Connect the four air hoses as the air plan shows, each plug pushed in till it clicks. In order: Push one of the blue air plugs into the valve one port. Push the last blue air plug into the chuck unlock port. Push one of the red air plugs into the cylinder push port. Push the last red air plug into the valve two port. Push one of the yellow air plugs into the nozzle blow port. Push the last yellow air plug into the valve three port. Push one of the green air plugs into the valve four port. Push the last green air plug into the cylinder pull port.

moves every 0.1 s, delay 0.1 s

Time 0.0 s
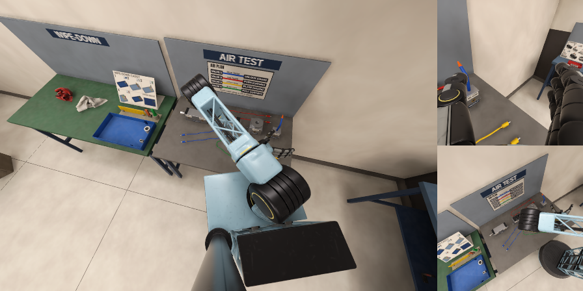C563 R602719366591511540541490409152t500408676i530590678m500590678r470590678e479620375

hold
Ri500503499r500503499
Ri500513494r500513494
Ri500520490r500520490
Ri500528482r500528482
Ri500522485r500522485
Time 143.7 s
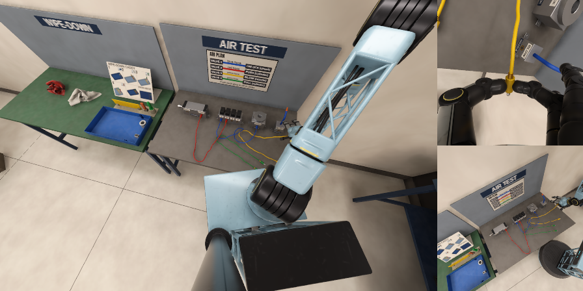C563 R623720382517583553477451584008t500483657i530596676m500514659r470594676e604548354

R498503513506483492500
R498506514505482493500
R498510514503481496500
R498514513500481499500
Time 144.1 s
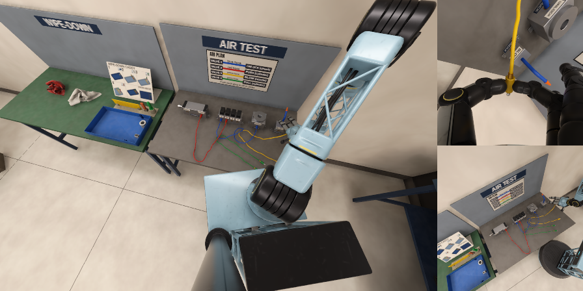C563 R622721387512577562455449573008t500483657i530596676m500514659r470594676e605552357

R499517513497481503500
R499519512495482506500
R500520510494483508500
R501520508494484510500
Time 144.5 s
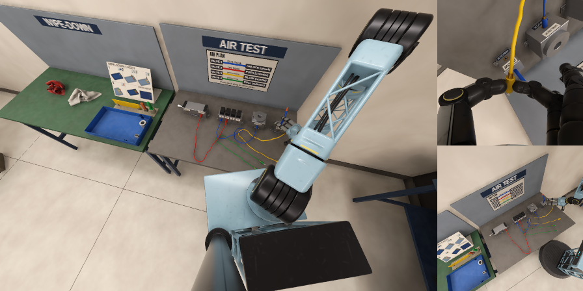C563 R620727392494579561438449560008t500483657i530596676m500514659r470594676e612558357

R501520508494484510500e519521499
R501520508495484511500e510525509
R499522510496484512500e508532514
R500524509497484512500
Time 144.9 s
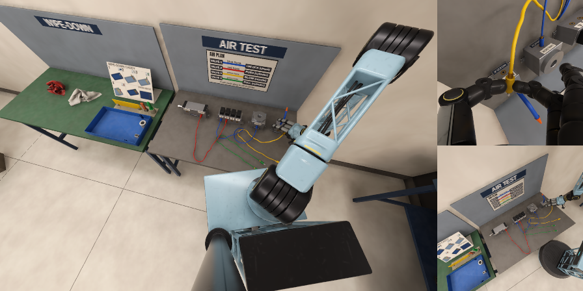C563 R619735396471581552433444549008t500483657i530596676m500514659r470594676e619566357

R501526509498483511500
R500530509500484511500t500513493i500499500m500478486
R499533510503485510500t500515492m500476484
R499535508505488507500t500513493i500498500m500479487r500499500
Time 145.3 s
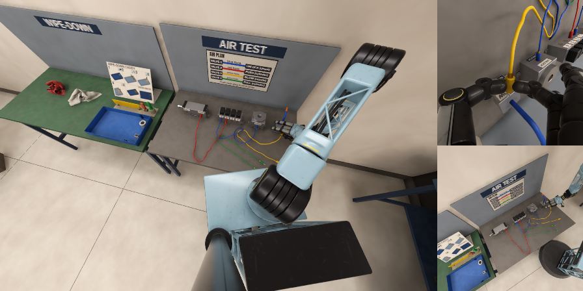C563 R619746399448575540433435535008t500483657i530596676m500514659r470594676e623583362

R500533507507491505500t500512493m500480487
R499528506507494502500
R499521504505496501500
R500510502503498500500t500513492m500478485r500501500
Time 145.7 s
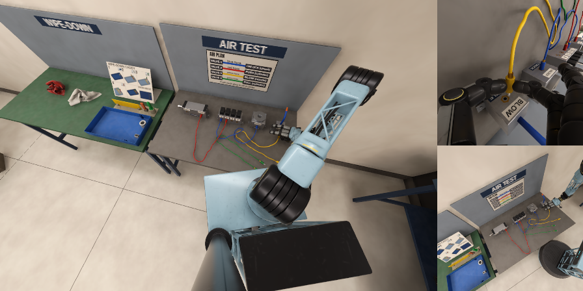C563 R619759402436568537434427519008t500483657i530594676m500514659r470593677e629602364

Rt500511494i500499501m500481488r500500501
Rt500508496i500497502m500486492r500497501
Rt500506497i500498501m500488493r500498501
Ri500499500r500500499
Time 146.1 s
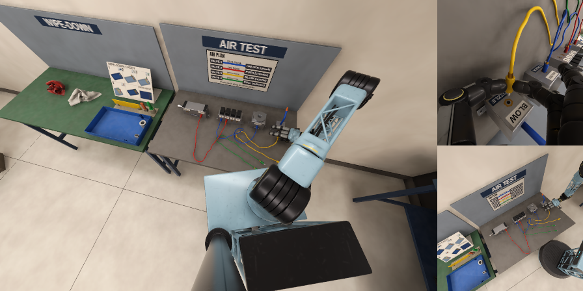C563 R619761403436566538434427516008t500483658i530593677m500514659r470593677e630605364

R500500501i500502499r500502499
R501500503499499500500
R501500504499498500500
R501500505499498500500
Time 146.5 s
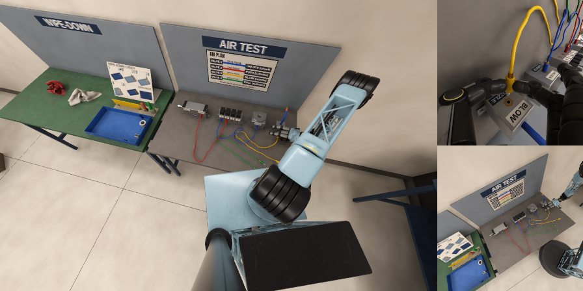C563 R619761403436567538434427516008t500482658i530593677m500514659r470593677e629605364

R501500504500498500500
R501500503500498500500
R500500504500498500500
R500500504499498500500
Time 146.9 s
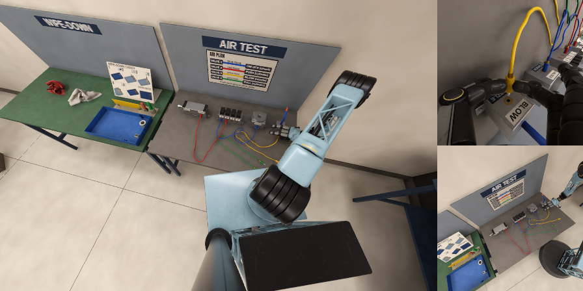C563 R619761405434567535433427515008t500482658i530594677m500513659r470593677e628607365

R500500504499498500500
R501500504499498500500
R501500504500498500500
R501500504500498500500
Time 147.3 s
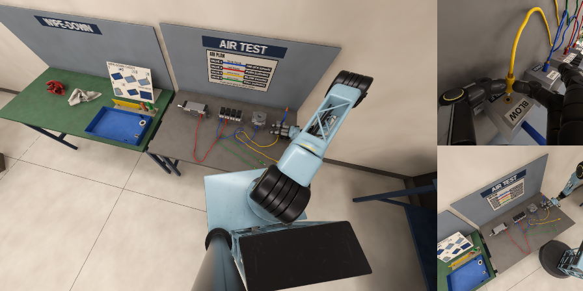C563 R619761406433567533433427514008t500482658i530594677m500513659r470593677e627607366

R500500504500498500500e500504501
R501500505499498500500e500504501
R501500505
R501499506500499500500
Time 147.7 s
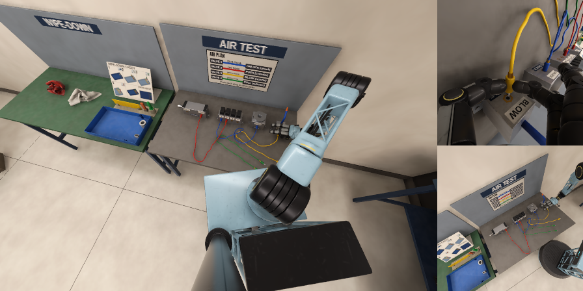C563 R620762408432567531433427512008t500482658i530594677m500513659r470593677e626608367

R501499506
R501500506
R502500506
R501500506
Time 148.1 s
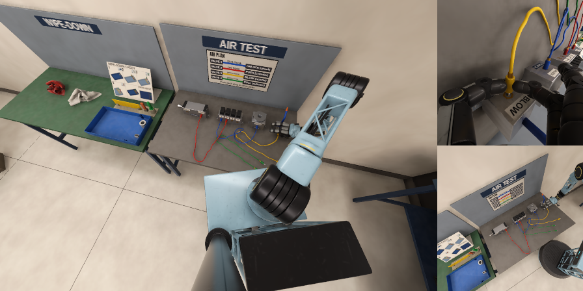C563 R620762410432567530433427512008t500482658i530594677m500514659r470593677e626609368

R502499506t500507496m500487492r500501500
R502499507t500509495m500485491
R502500507t500511494m500482489
R502500508500500500500t500512493m500480487
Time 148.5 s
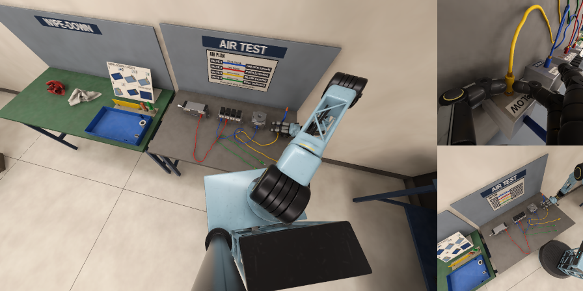C563 R621762412432567530433427512008t500482658i530594677m500514659r470594676e625610368

R502500509t500514492m500478485
R502500510t500515491m500476483
R502500507
R501500504
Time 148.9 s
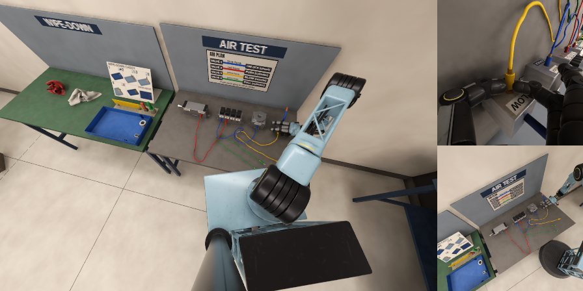C563 R621762414432567529433427512008t500483658i530594677m500514659r470594676e625611369

hold
R500500503
hold
hold
R500500500
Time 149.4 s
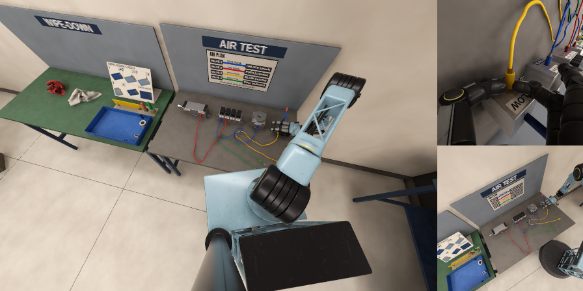C563 R621761414432567530433427512008t500483658i530594677m500514659r470594676e625611369

hold
hold
hold
R500500500
hold
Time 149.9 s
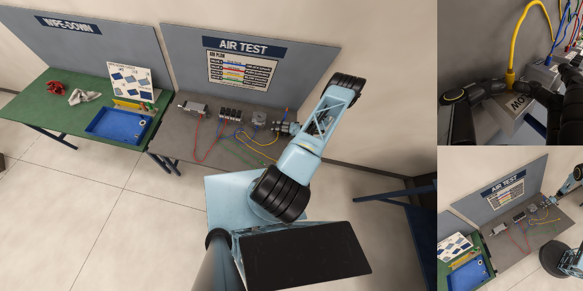C563 R621761414432567530433427512008t500483658i530594677m500514659r470594676e625611368

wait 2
R500500501500500500500t500512493m500480487
R500500502t500505498m500492496
Rt500499500m500499500
Rm500501500
R500500502t500498500
R500500501499501500500m500502500
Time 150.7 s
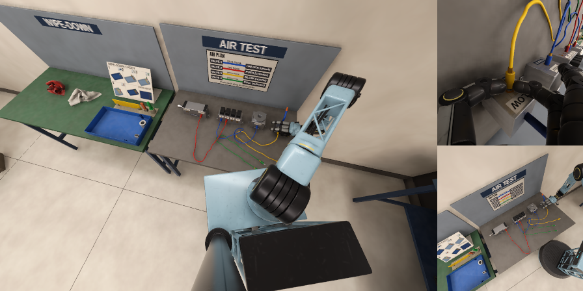C563 R621761414432567530433427512010t500482658i530594677m500515659r470594676e624611369

R499500497t500496500m500503500
R498500493500500500500t500492500i500509496m500508500r500509496
R497501490501499500500i500519490r500519490
R497500489t500496500i500520489r500523486
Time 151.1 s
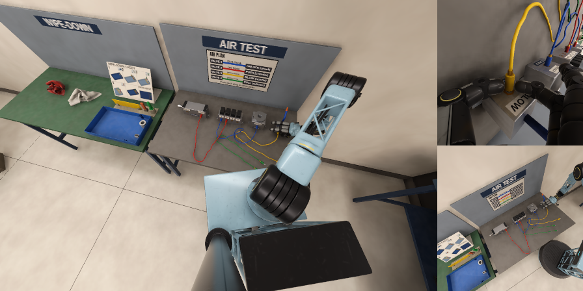C563 R621762412432567530433427513019t500477658i530598675m500519659r470599675e624610368

R497500489t500499500i500516489m500502501r500519487
R497499490i500512491r500511491
R498499493i500509492r500508494
Ri500508494
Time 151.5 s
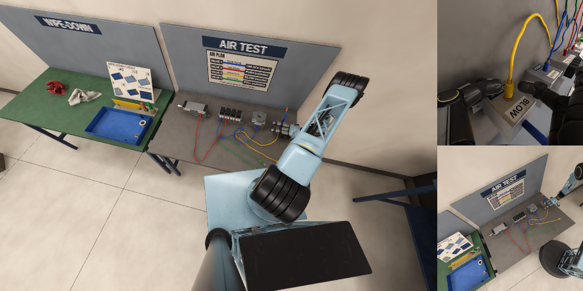C563 R620761408432567530433427512025t500475658i530620661m500523660r470621660e626608367

Rr500504497
hold
hold
Rt500504500i500501499m500496500
Rt500505500m500495500
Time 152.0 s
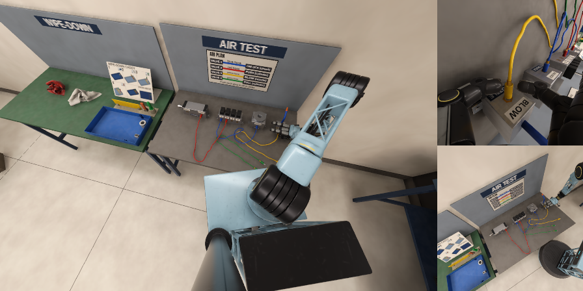C563 R620761408432567530433427512025t500475658i530624657m500523660r470625657e626608367

Rm500495500
R500500500t500504500m500495500
Rt500503500m500495500
Rt500503500m500495500
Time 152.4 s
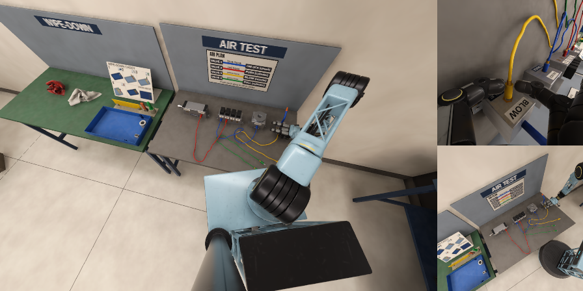C563 R620761408432567530433427512014t500480658i530625657m500517660r470625657e625608367

R500500500499501500500t500504500m500495500
Rt500504500m500495500
Rt500499499m500499499
R499500500500500501500t500502498i500497502m500494496r500498501
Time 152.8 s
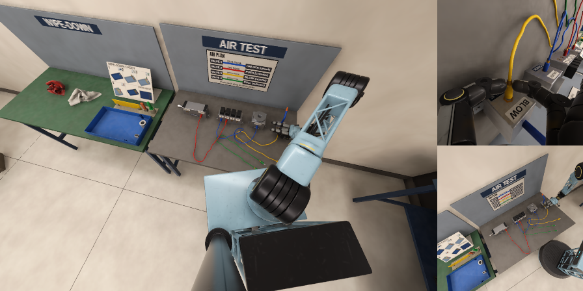C563 R620761408432567530433427514008t500482659i530625657m500513661r470625657e625608368

Rt500503497i500494505m500493495r500497503
R500500500t500505498i500494505m500492497r500495504
Rm500492497r500493506
Rt500506498i500494505m500491496r500495504
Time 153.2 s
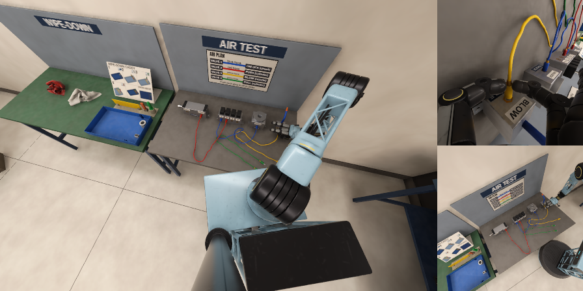C563 R620761408432567530434426514008t500482658i530619661m500513660r470621661e625609368

Rt500506497i500492506m500490495r500498502
R500500502t500507496i500492506r500499501
R500500504500501500500i500492505m500489494r500498501
R501500505500502500500i500492505m500488493r500497502
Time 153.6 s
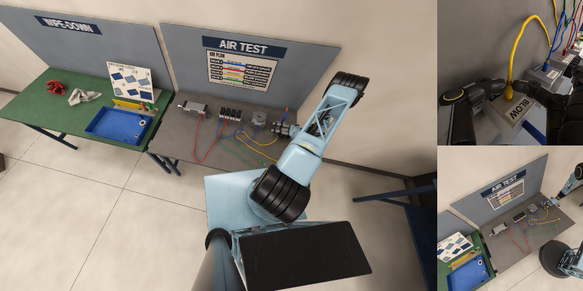C563 R620761408432567530434426514008t500482658i530612667m500513661r470615666e626609368

R501500506501503499500t500508496i500493504m500487493
R501499506501502500500t500508495i500494504r500496502
R501499505498500501500t500509495i500497502m500486492
R502499505496498501500i500499500m500485492r500497502
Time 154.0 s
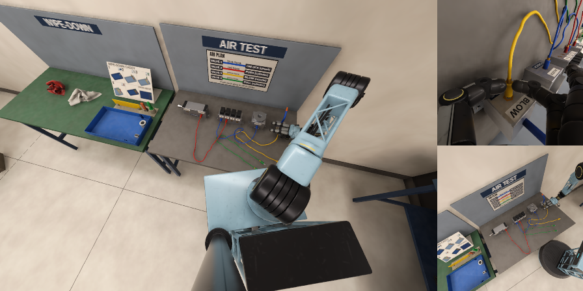C563 R620761409432567531435426516008t500482658i530603672m500513661r470609669e626609368

R502498505495496501500i500501499m500484491r500496502
R502498505496495501500t500510494i500502499m500484490
R503499505497494500500t500511494m500483490r500498501
R502500505500496500500t500511493r500499500
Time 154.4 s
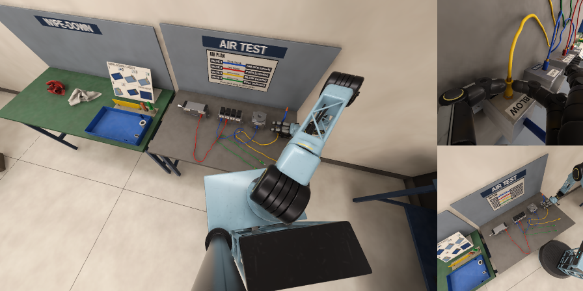C563 R621761410430567524435426516008t500482659i530605671m500513661r470605671e623610370

R501501504502499499500t500512493i500499500m500482489r500499501
R501501504503502499500
R501500505503504499500i500498501m500480488r500498501
hold
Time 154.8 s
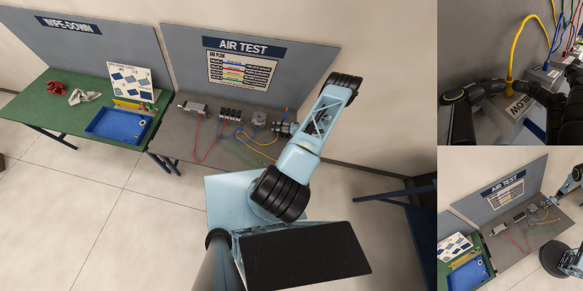C563 R621761411430568525434427514007t500482658i530604672m500513661r470604672e623611370

R501500505501502500500t500513492i500498501m500479487r500497501
Rt500514492i500497501m500478486r500498501
hold
Rt500514491i500498501m500477485r500498501
R500500500t500515490i500498501m500476484r500497502
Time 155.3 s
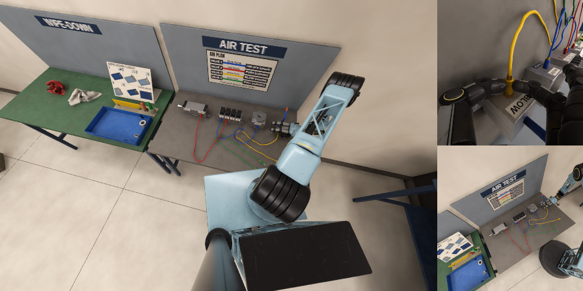C563 R621761411431567527434426515007t500482659i530600673m500513661r470601673e624610370

hold
Rt500516490i500497502m500475483r500497502
hold
Rt500514491i500497501m500478485r500498501
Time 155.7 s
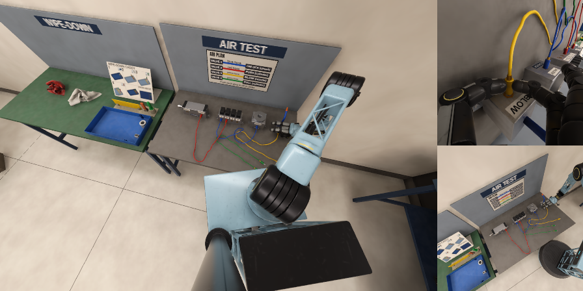C563 R621761411431567527434426515007t500482659i530598675m500513661r470598675e624610369

R500500502t500506497i500500499m500490495r500500499
R500500503t500499500i500502499m500499500r500501499
R500500504m500501500
R500500504499501500500t500499500
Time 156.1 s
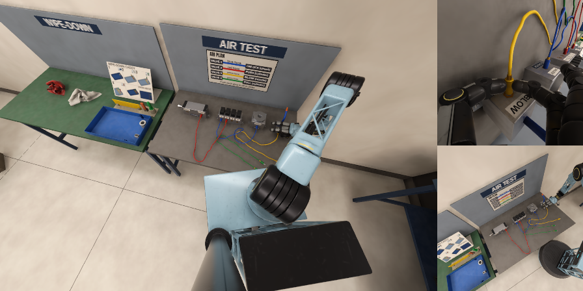C563 R621761411431567527434426515008t500482659i530598674m500513661r470597675e624610370

R499501501t500498500m500502500
R498502499500500500500t500497500m500503500
R497503499t500493500i500506497m500508500r500507497
R497503499t500490500i500515491m500511499r500516491
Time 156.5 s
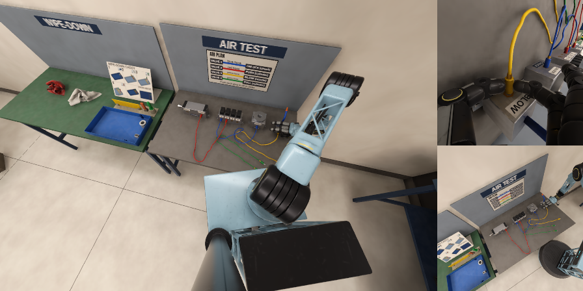C563 R620762411431567527434426515013t500480658i530599674m500516661r470598675e623610370

Rt500494499i500516490m500507499r500519488
Rt500499499i500516489m500503499r500516489
Ri500512491m500499500r500512491
Rt500502500i500509493m500499500r500508494
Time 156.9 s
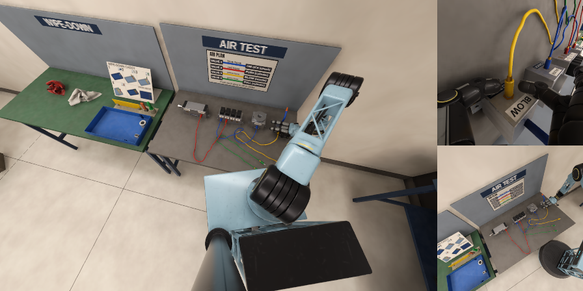C563 R620762411431567527434426515027t500473658i530617663m500523660r470618663e623611370

hold
Rt500503500i500503497m500498500r500502498
Rt500505500m500495500
R500500499
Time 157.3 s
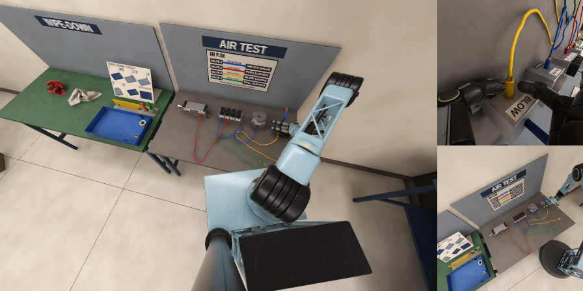C563 R620762411431567527434426515023t500476658i530623658m500522660r470623659e623611370

R500499498t500504500m500495500
Rt500503500i500501500m500495500
Rt500503500m500495500
Rt500503500m500495500
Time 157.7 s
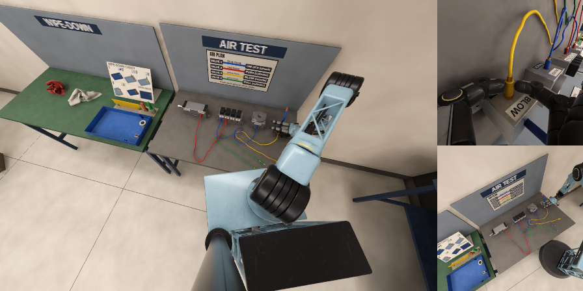C563 R620762411431567527434426515013t500480658i530625656m500516660r470622659e623610370

Rt500500499m500498499
Rt500506496i500497503m500489493r500499500
Rt500511492i500493506m500481487r500496503
Rt500514491i500491508m500477485r500493506
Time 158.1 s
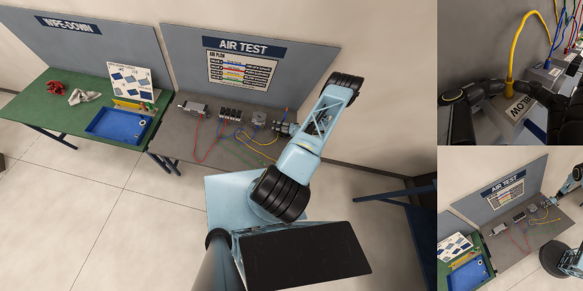C563 R620762411431567527434426515009t500481657i530624658m500513659r470620661e623610370

Ri500492507m500479487r500494505
R501500499501499500500t500514493i500492506m500478487r500495503
Ri500492506r500495503
R500500500500500500500i500494504r500497502
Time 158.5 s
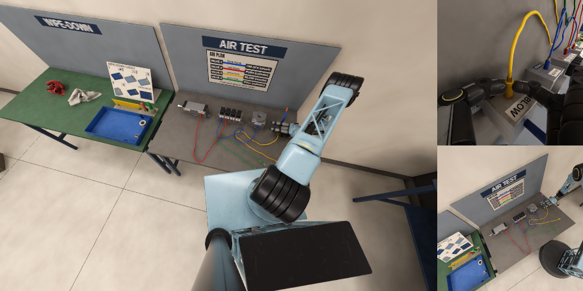C563 R620762411431567527434426514007t500482656i530612667m500513659r470609669e623611369

hold
hold
Ri500497502m500477486r500503498
R500500502500501500500i500495503
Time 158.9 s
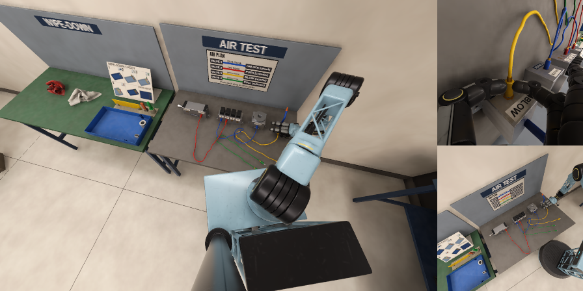C563 R620762411431567527434426515007t500482657i530608670m500513659r470605672e623611370

R501500505500502500500
R501500507501503500500
R501500508502503499500
R501500508501502500500i500498501m500477485
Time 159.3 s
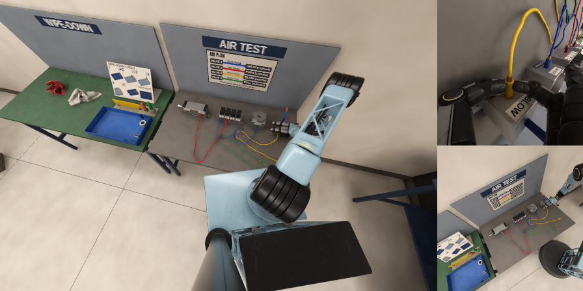C563 R620762412432567529434426516007t500483657i530603673m500513659r470605672e624611370

R502499507498500501500
R502499507495497501500
R502498505494495501500
R502498505496494501500i500498501
